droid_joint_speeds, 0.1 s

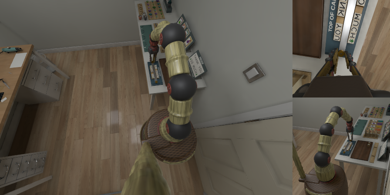R joints 6 41 24 66 0 49 167, 740 -72 47, 0 0 -100, -13 99 0, 23. Torso joints 207. Base. Camera 36 177 873, 35 -9 -93, -25 -97 0

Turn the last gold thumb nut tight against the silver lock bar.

[0.00, 0.00, 0.00, 0.00, 0.00, 0.00, 0.00, 0.71, 0.000, 0.000, 0.000, 0.00]
